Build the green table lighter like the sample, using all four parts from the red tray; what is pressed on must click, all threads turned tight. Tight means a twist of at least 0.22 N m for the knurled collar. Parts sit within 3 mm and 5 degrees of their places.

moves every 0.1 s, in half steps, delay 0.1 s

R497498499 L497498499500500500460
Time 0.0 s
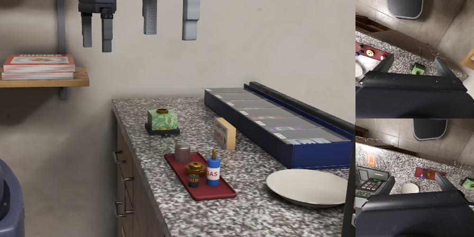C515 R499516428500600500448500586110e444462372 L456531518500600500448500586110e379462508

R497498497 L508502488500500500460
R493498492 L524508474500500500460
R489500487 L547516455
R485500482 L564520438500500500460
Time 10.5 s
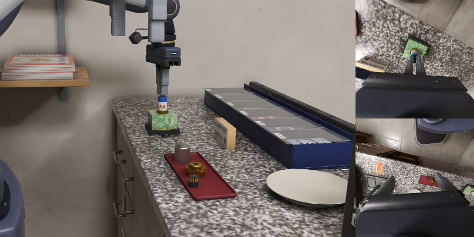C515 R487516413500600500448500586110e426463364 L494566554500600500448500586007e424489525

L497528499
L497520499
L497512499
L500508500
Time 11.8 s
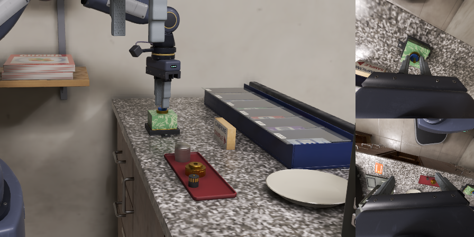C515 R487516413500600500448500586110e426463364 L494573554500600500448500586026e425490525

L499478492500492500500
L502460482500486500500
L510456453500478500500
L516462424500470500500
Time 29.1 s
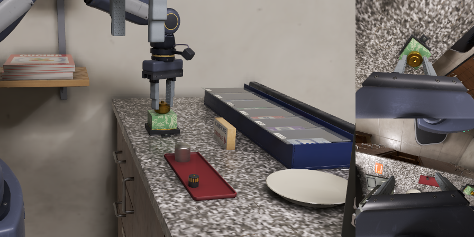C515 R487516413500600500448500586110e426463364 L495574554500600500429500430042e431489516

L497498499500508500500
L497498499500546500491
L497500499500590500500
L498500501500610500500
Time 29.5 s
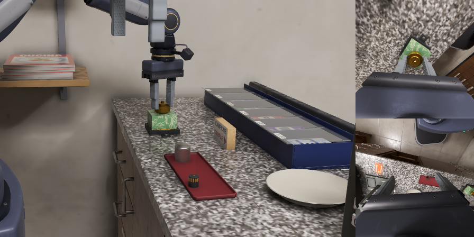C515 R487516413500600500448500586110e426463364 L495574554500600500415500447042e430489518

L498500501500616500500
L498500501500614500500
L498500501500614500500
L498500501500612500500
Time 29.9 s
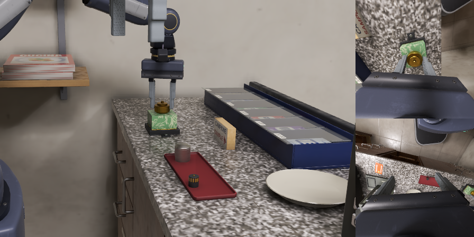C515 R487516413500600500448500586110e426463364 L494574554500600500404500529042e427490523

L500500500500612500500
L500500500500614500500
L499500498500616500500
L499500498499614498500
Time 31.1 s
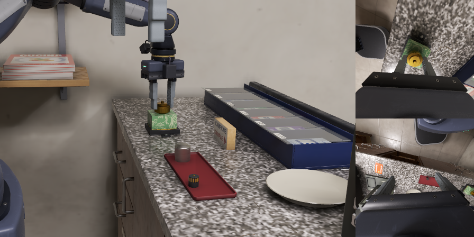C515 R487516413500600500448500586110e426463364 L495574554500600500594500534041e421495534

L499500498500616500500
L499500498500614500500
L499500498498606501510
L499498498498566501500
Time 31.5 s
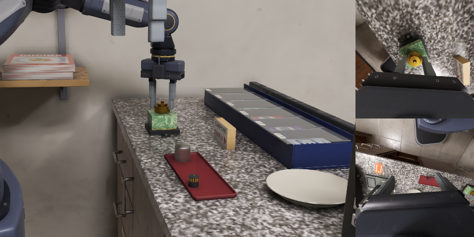C515 R487516413500600500448500586110e426463364 L495574554500600500588500453041e420498538

L497498499500526500500
hold
hold
hold
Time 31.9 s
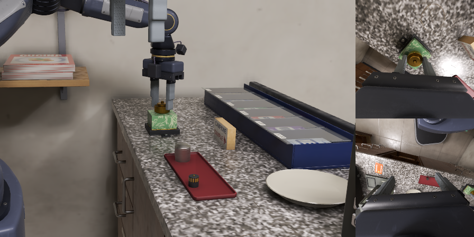C515 R487516413500600500448500586110e426463364 L495574554500600500577500436041e420498538

hold
hold
hold
hold
L499500498500454500500
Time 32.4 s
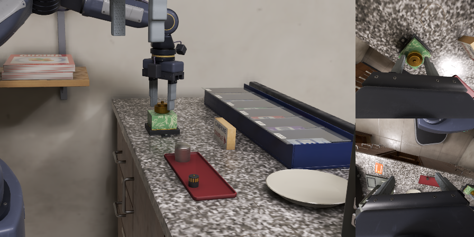C515 R487516413500600500448500586110e426463364 L495574554500600500577500436051e420498538

L499500498500406500500
L497498499500386500500e505494492
L498498501500386500500
L498498501500386500500
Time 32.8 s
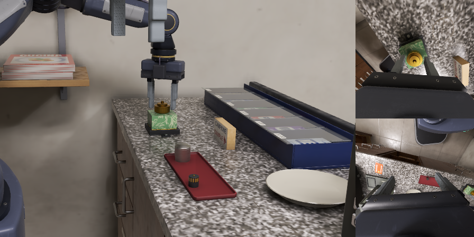C515 R487516413500600500448500586110e426463364 L495574554500600500600500495051e421496536

L499498498500386500500
L499498498500386500500
L497500499500386500500
L497498499500388500500
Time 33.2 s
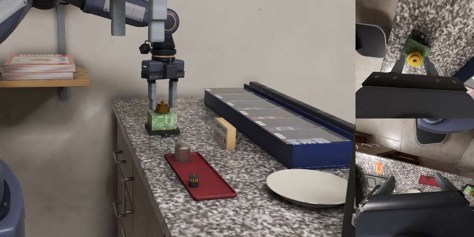C515 R487516413500600500448500586110e426463364 L495574554500600500570500571051e422494532

L497498499500386500500
L497498499500384500500
L498498501500386500500
L498498501500386500500
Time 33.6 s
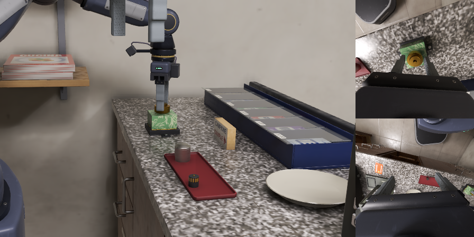C515 R487516413500600500448500586110e426463364 L494574554500600500494500600051e424492528

L499498498500386500500
L497498499500386500500
L497498499500386500500
L497500499500386500500
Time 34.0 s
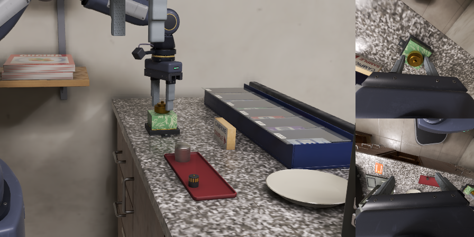C515 R487516413500600500448500586110e426463364 L495574554500600500422500562051e427490523

L499500498500388500500
L499498498500386500500
L498498501500386500500
L498498501500388500500
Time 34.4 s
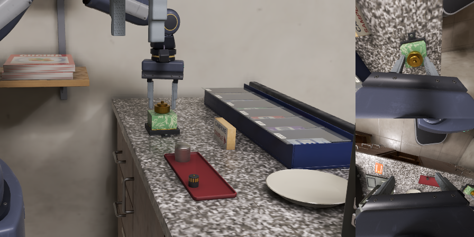C515 R487516413500600500448500586110e426463364 L495574554500600500401500484051e430489519

L497498499500394500500
L497498499500432500500
hold
L498500501500496500500
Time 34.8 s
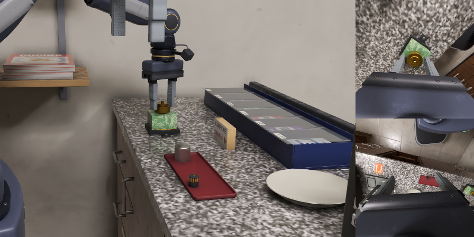C515 R487516413500600500448500586110e426463364 L495574554500600500428500430051e431489516

L498498501502500499483
hold
L497498499
hold
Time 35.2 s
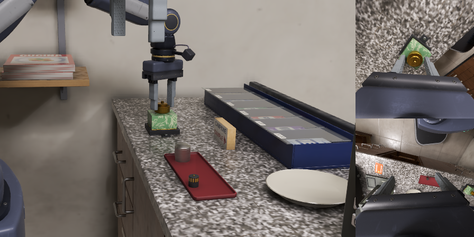C515 R487516413500600500448500586110e426463364 L495574554500600501429500430046e431489516

hold
hold
L497498499498508501500
L497500499498546501490
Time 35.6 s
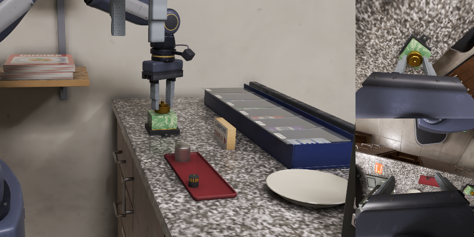C515 R487516413500600500448500586110e426463364 L495574554500600500427500431042e431489516

L497500499500588500500
L497500499500610500500
L497500499500616500500
L497500499500616500500
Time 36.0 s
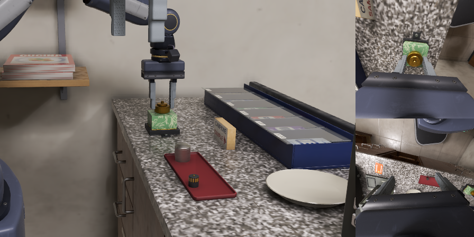C515 R487516413500600500448500586110e426463364 L495574554500600500400500497042e429489520

L498500501500614500500
L498500501500616500500
L500500500500614500500
L499500498500612500500
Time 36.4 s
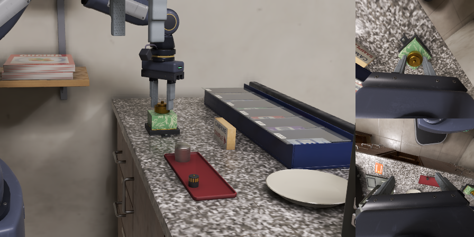C515 R487516413500600500448500586110e426463364 L494574554500600500430500572042e426490524

L499500498500616500500
L499500498500614500500
L499500498500614500500
L499500498500616500500
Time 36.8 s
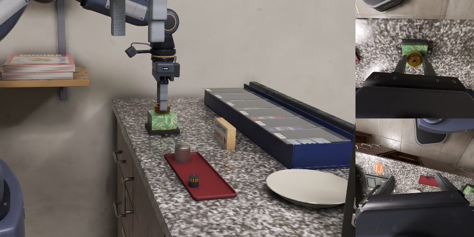C515 R487516413500600500448500586110e426463364 L494574554500600500506500600042e424492529

L499500498500618500500
L499500498500616500500
L499500498500616500500
L499500498500614500500
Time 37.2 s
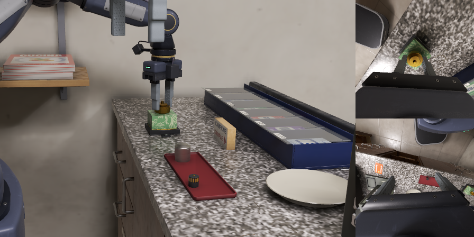C515 R487516413500600500448500586110e426463364 L494574554500600500579500561042e422494532

L499500498498612501500e492520524
L499500498498612501500
L499500498498614501500
L499500498500616500500
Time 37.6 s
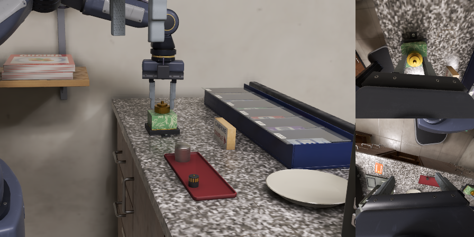C515 R487516413500600500448500586110e426463364 L495574554500600500599500483042e420497537

L499500498500608500510
L497500499500568500509
L497498499500528500500
hold
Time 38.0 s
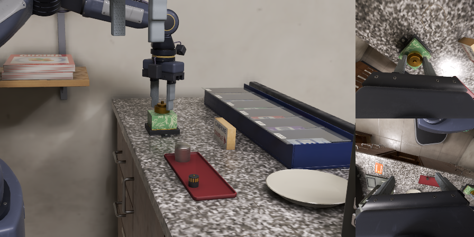C515 R487516413500600500448500586110e426463364 L495574554500600500577500436044e420499539

hold
hold
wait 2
L499500498499454498500
L499500498499408498500
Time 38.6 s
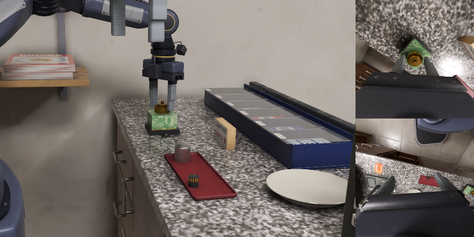C515 R487516413500600500448500586110e426463364 L495574554500600500579500439051e420498538

L497498499500392500500
L497498499500390500500
L499498498500390500500
L497498499500388500500
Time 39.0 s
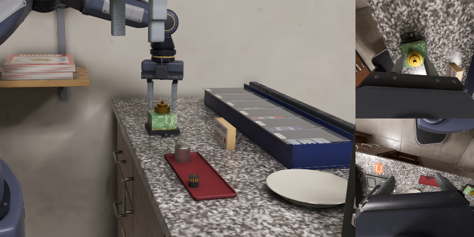C515 R487516413500600500448500586110e426463364 L495574554500600500599500514051e421496535

L497498499500390500500
L498498501500388500500
L499498498500388500500
L497498499500388500500
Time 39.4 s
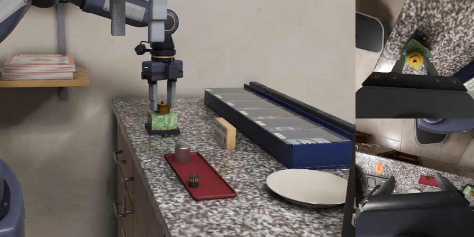C515 R487516413500600500448500586110e426463364 L495574554500600500559500581051e423493531

L497498499500388500500
L498498501500390500500
L498498501500390500500
L499498498500390500500
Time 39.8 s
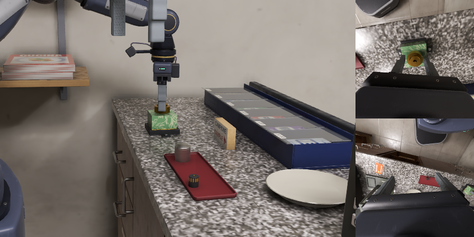C515 R487516413500600500448500586110e426463364 L495574554500600500481500598051e425491527

L497498499500388500500
L497498499500390500500e508498488
L497500499500388500500
L498500501500388500500
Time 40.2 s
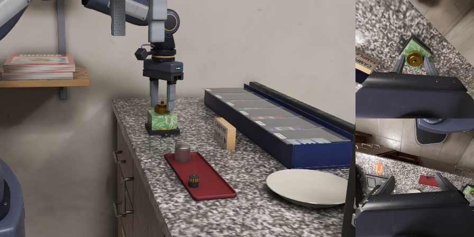C515 R487516413500600500448500586110e426463364 L495574554500600500416500554051e427490523

L499498498499388498500
L499498498499388498500
L497498499500390500500
L498500501500390500500
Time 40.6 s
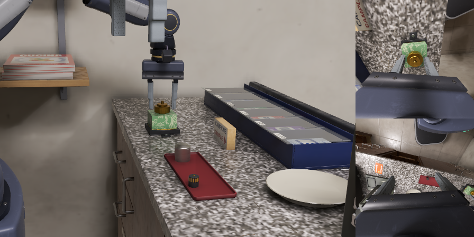C515 R487516413500600500448500586110e426463364 L495574554500600500403500476051e429489519

L498498501500388500500
L497498499500388500500
L497498499500390500500
L497500499500398500500
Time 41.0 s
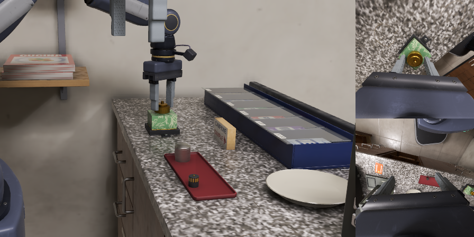C515 R487516413500600500448500586110e426463364 L495574554500600500451500413051e432489514

L497498499500432500500
L498498501
L498498501500496500500
L498500501500500500460
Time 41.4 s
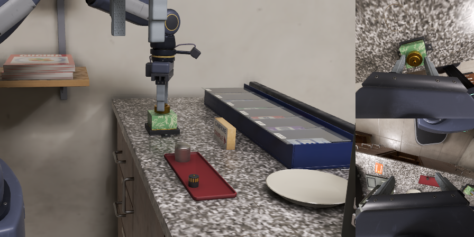C515 R487516413500600500448500586110e426463364 L495574554500600500489500401051e433490513

L497498499502500499460
L497498499502500499460
L497498499500500500460
L497498499500508500490
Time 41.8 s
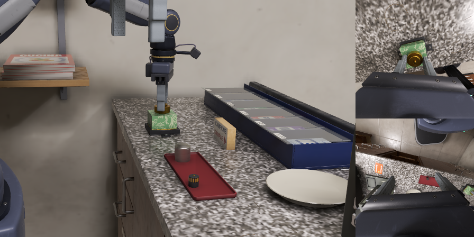C515 R487516413500600500448500586110e426463364 L495574554500600500489500401042e433489512

L497498499500544500490
L497498499500584500490
L497498499500604500500
L497498499500608500500
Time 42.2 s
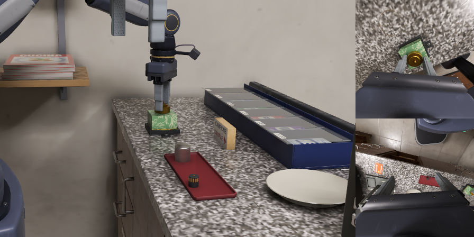C515 R487516413500600500448500586110e426463364 L495574554500600500451500413042e432489515

L497498499500608500500
L497498499500606500500
L497498499500608500500
L497498499500608500500
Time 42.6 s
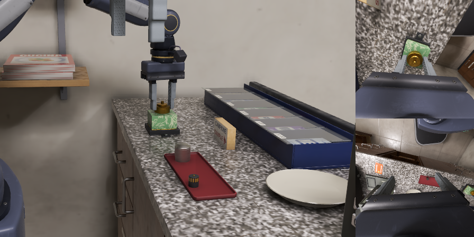C515 R487516413500600500448500586110e426463364 L495574554500600501403500474042e429489520

L497498499498606501500
L497498499498606501500
L497498499500608500500
L497498499500608500500
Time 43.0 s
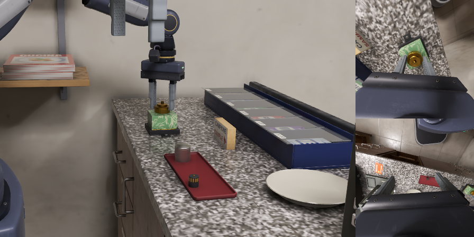C515 R487516413500600500448500586110e426463364 L495574554500600500414500551042e426490524

L497498499500606500500
L497498499500606500500
L497498499500608500500
L497498499500610500500
